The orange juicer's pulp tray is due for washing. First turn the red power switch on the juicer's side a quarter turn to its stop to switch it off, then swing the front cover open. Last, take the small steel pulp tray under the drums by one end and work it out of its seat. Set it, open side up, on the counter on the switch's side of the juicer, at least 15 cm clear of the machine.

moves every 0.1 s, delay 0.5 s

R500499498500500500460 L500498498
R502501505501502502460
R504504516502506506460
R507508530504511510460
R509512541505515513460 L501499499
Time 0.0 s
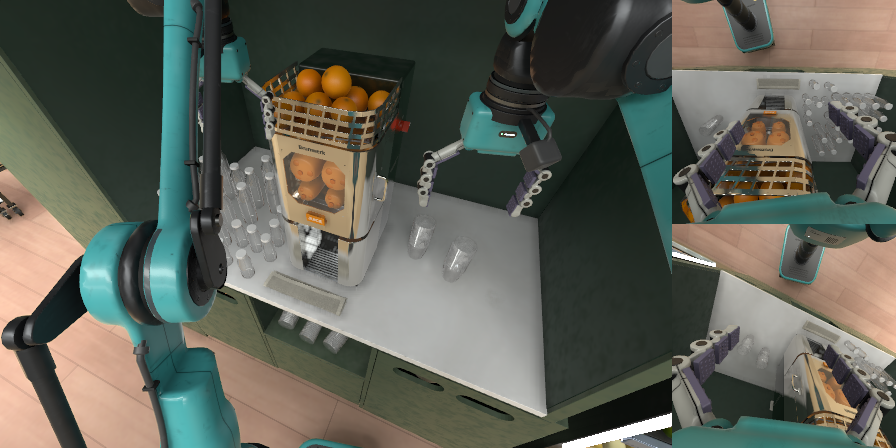C546 R549579331500600500401500517116e546552233 L452577381500600500401500517116e456562290

R511514547506517515474
R512514549506518516500
R511514550506519516500
R511514550506519516500
R511514550506518516500
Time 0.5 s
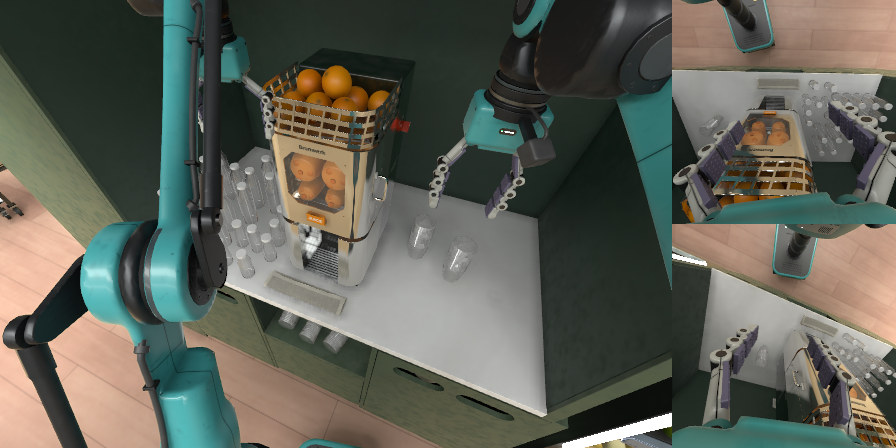C546 R549580336495600502403495522075e546552236 L452576381500600500401500517116e456562291

R511514550507518516500
R511514551507519516500
R511514551507519516500
R511514551507519516500
R511514551507518516500
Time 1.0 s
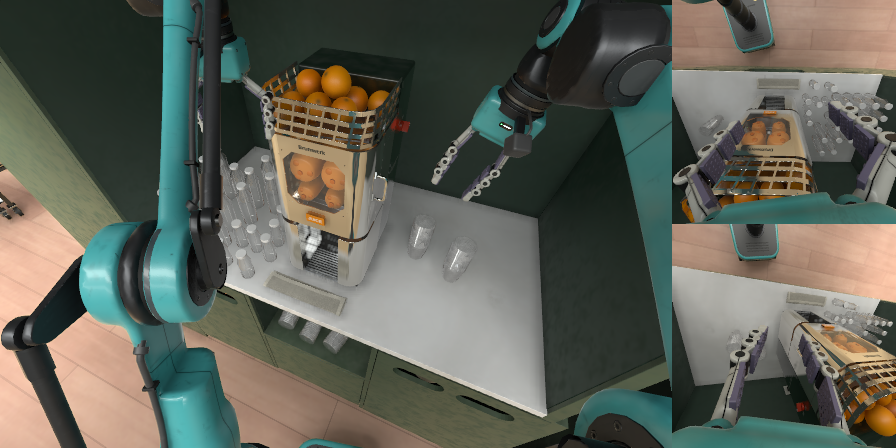C546 R554587358474595514416470546049e548553247 L452577381500600500401500517116e456562290

R510514551506518516500
R510514552506518516500
R509515554506519516500
R509515555507519516500
R508515556507519516500
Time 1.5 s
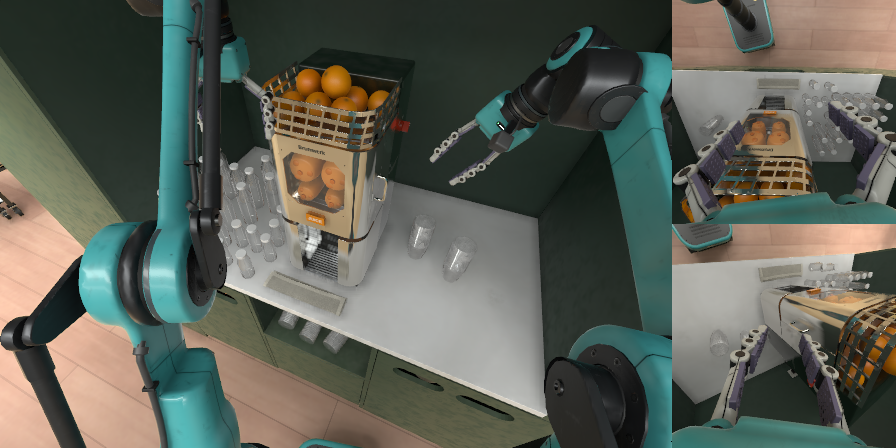C546 R558593379459586531439449561049e552555257 L452577381500600500401500517116e456562290

R507515557507519516500
R506515560506518516500
R504516563506518516500
R502517566506518515500
R499517568506517515500
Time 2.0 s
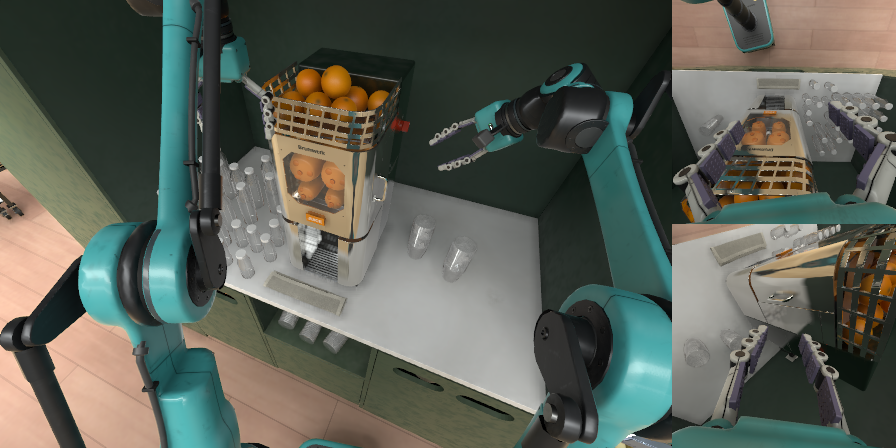C546 R562600401451572549469434568049e557559267 L452577381500600500401500517116e456562290

R496517568506516514500
R494516566506515513500
R494514558505513511500
R494511547504511508500
R495507531503508506500
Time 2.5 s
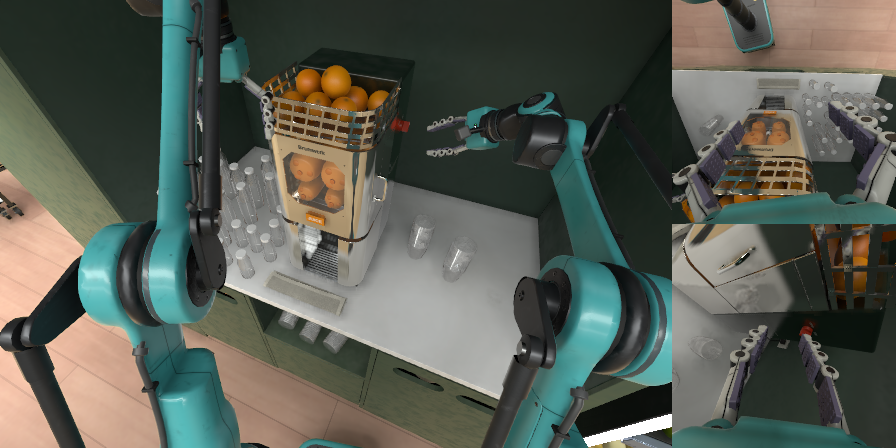C546 R564606424451559564499426567049e561567280 L452577381500600500401500517116e456562290

hold
hold
hold
hold
R500498499
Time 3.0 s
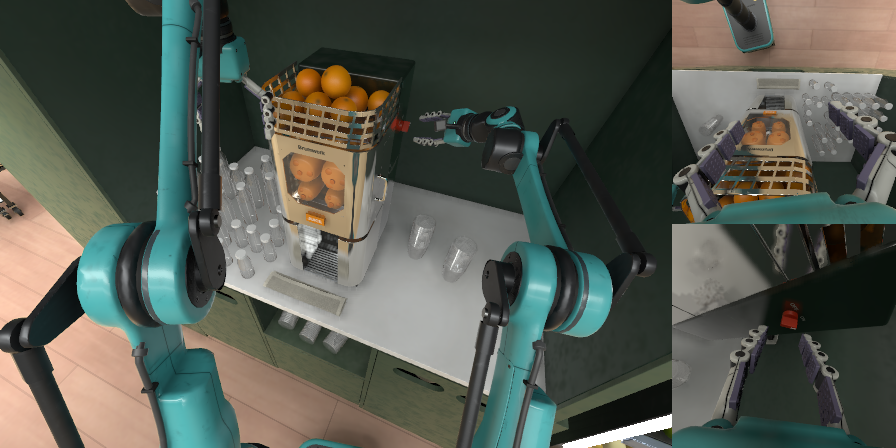C547 R563613451456545578526424559049e563579295 L452577380500600500401500517116e456562289

R499499501500500499500
R493501509499500497500
R486504516498501495500
R482507522498501495500
R482509523498501496500
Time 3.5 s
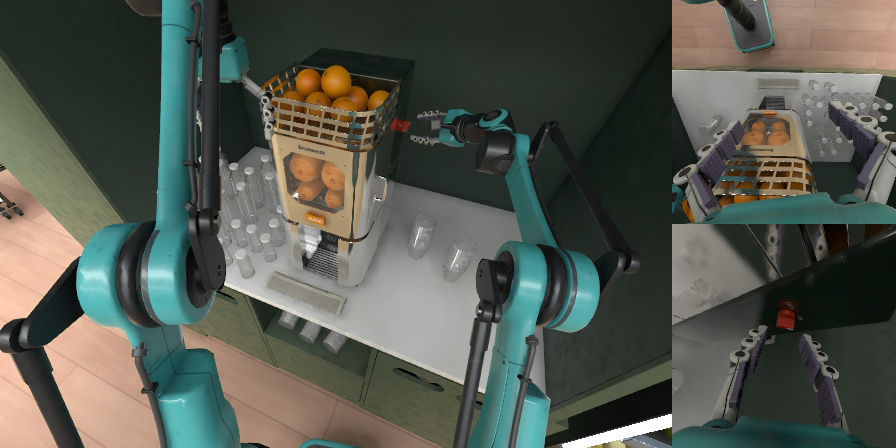C546 R562614453458543580529423557049e562582298 L452577380500600500401500517116e456562289

R486509520
R491507515
R495504508
hold
hold
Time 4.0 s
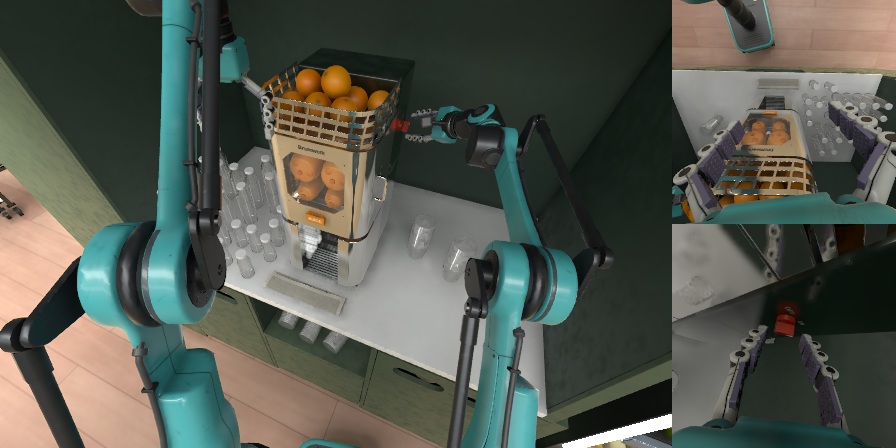C546 R559616458460546579526423558049e561586302 L452577381500600500401500517116e456562289

R500498498500500500460
R500498498500500500460
R501499499500500500460
R501499499500500500464
R501498499
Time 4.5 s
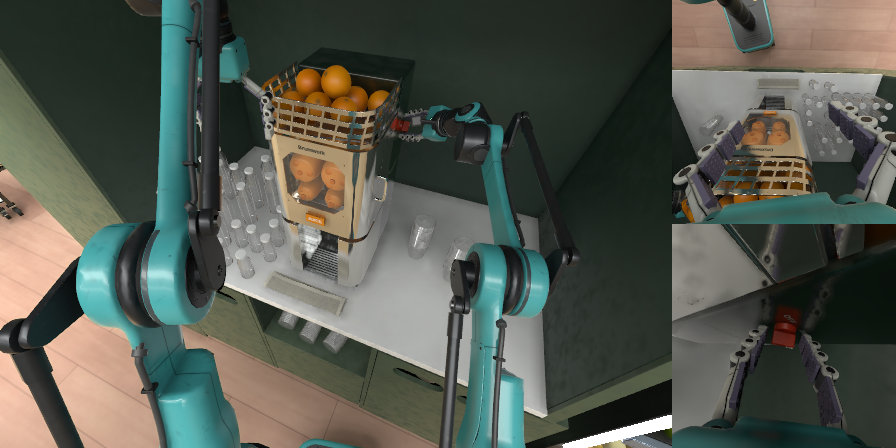C547 R555619464461548578525424559049e560594308 L452577380500600500401500517116e456562289

hold
hold
hold
hold
R501498499508500497500
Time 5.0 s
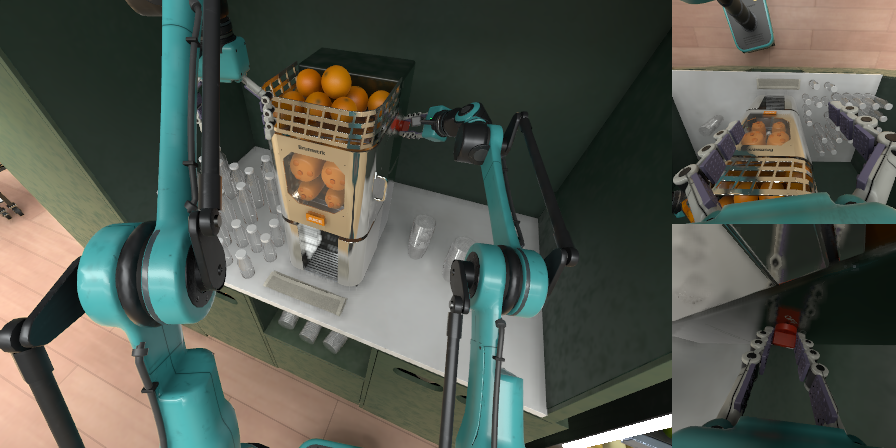C546 R555619464461548578525424560031e560595309 L452577381500600500401500517116e456562289

R501499499516500493500
R500499499524500489500
R500499499529500487500
R500499499531500486500
R500499499531500486500
R500500499530500486500
R500500499529501486500
R500500499529501486500
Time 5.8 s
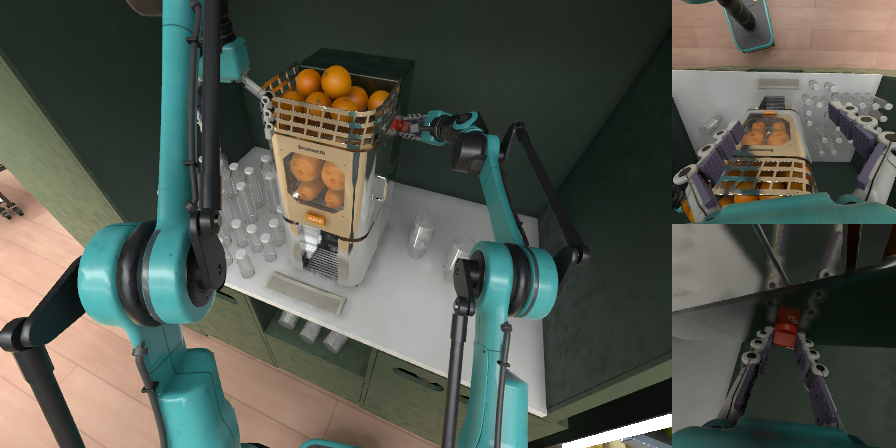C546 R555619465463539584520415549031e559589305 L452576381500600500401500517116e456562290

R500500500528501486500
R500500500529501486500
R500500500530501485500
R500500500531501484500
R500500501532501484500
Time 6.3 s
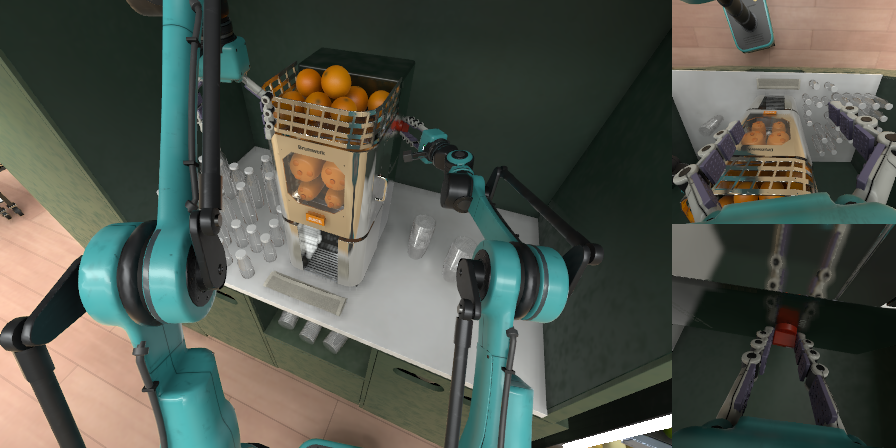C546 R555620464467507594503400508031e558586302 L452577381500600500401500517116e456562289

R501500501532501484500
R501500501532501484500
R501499501528501486500 L500499499
R501499501523501489500
R501499500515501493500
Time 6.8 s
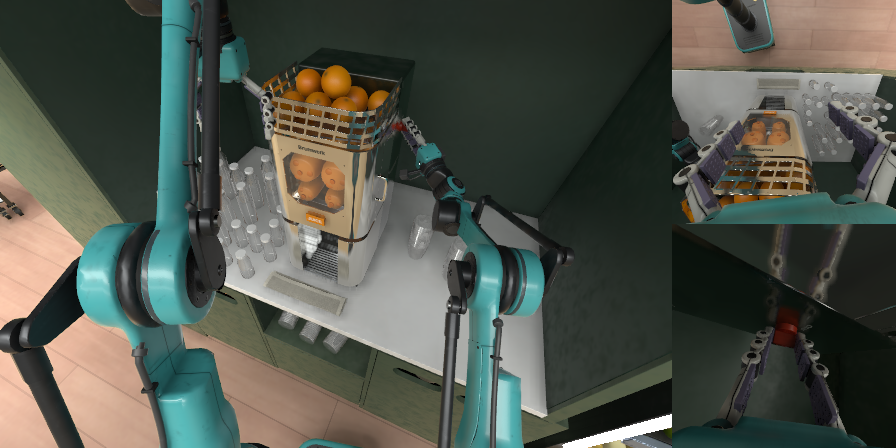C546 R555620464466473590484407467031e559597310 L452577380500600500401500517116e456562289

hold
hold
hold
hold
R500499499502501497518
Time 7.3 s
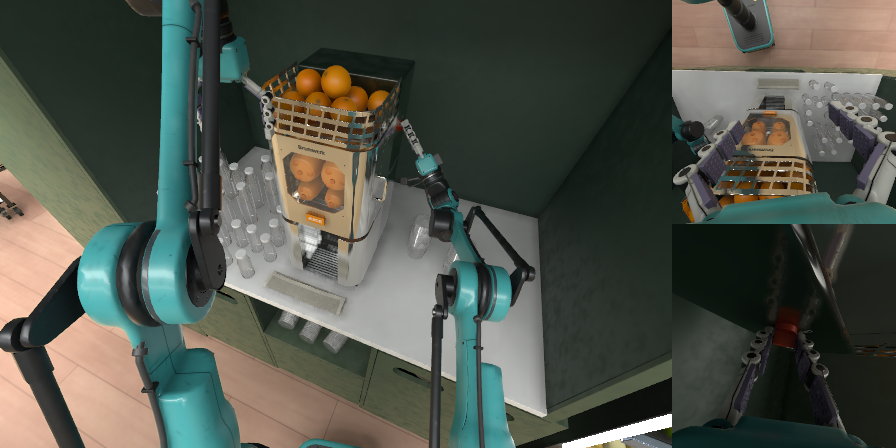C546 R555621465458446573469433432031e562621319 L452577381500600500401500517116e456562290

hold
hold
hold
hold
hold
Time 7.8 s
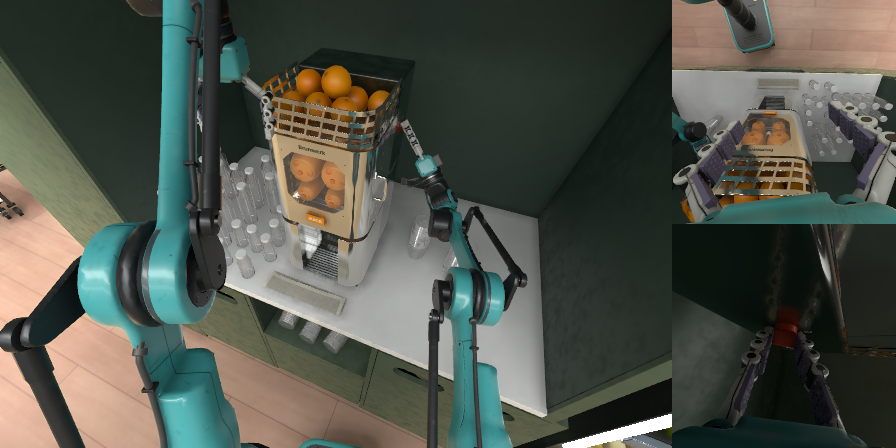C546 R555621465458443570468437429031e563626320 L452577381500600500401500517116e456562290

R501498496
R505504490
R510510482500500498500
R512515469500498492500
R512515458500496484500
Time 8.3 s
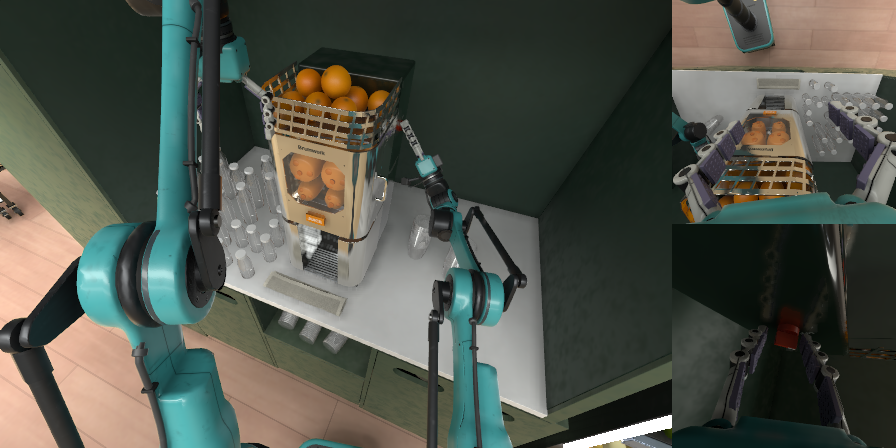C547 R555621464457443570466439429050e563627319 L452577380500600500401500517116e456562289

R509511451500494476500
R505507449500493470500
R502505449500492466500
R499505450500491464486
R496506450500491464500
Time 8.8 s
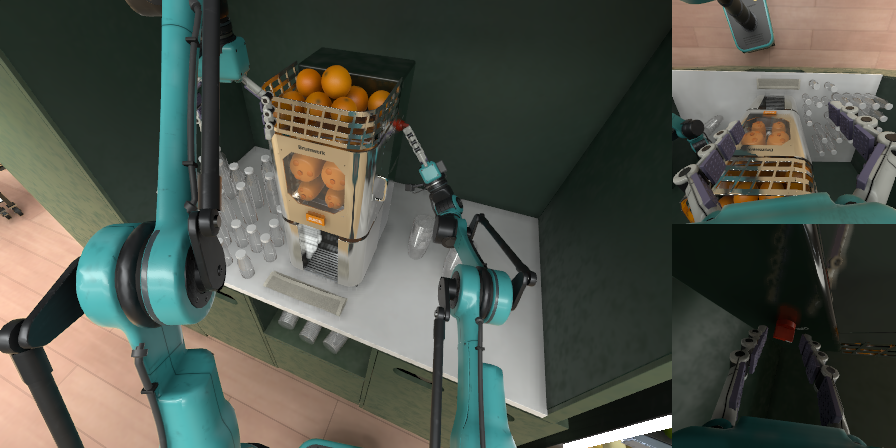C547 R558625458454445569464440428050e565623318 L452577380500600500401500517116e456561289

R493507450500491464500
R488508449499491464500
R483509448499491464500
R477511447499491464500
R471513448500491465500
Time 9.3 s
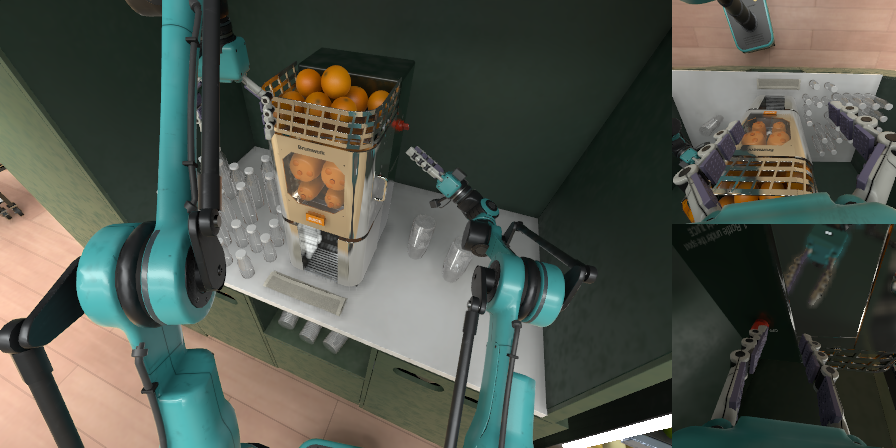C546 R559628439430469564449459424044e572604311 L452577380500600500401500517116e456562289

R466515456500491469500
R464515468500493475500
R467513486499495484500
R471511500
R478508508
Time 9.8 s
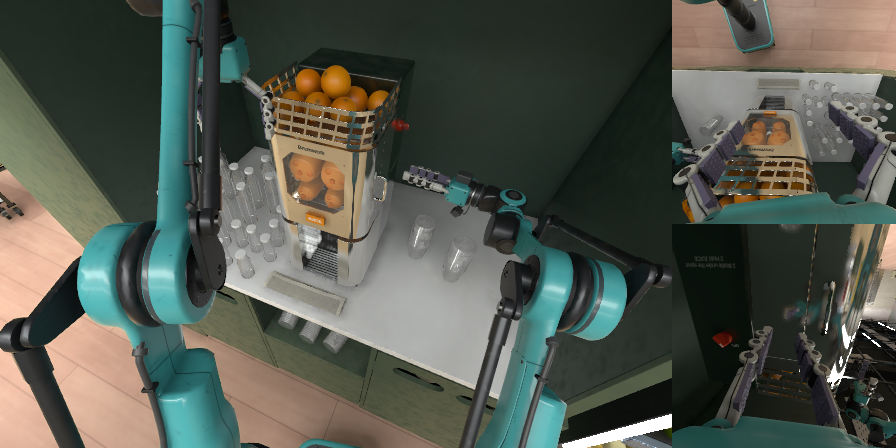C546 R553633420417508556444485419036e571584298 L452577381500600500401500517116e456562289

R483505508
R489502504
R494500501501500500464
hold
hold
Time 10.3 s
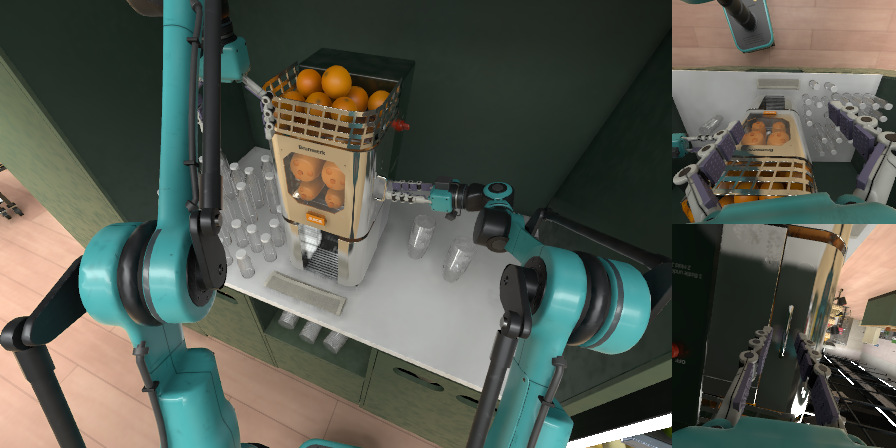C546 R541639412419531549448500415036e564574290 L452577381500600500401500517116e456562290

hold
hold
hold
hold
hold
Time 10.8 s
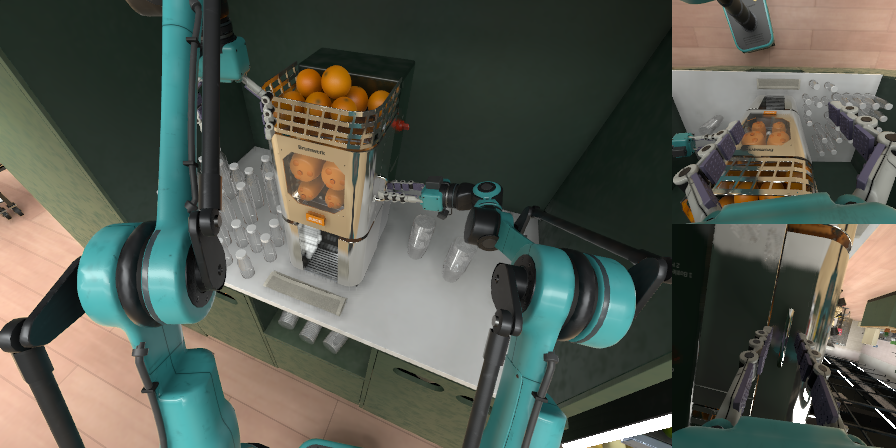C546 R537640413419531549448500414035e562575291 L452577381500600500401500517116e456562289

R497498492500500500500
R491498483500499500500
R482498469500497500500
R472498455500495500500
R458498440499493500500
R452498439499494499500
R449498445500495499500
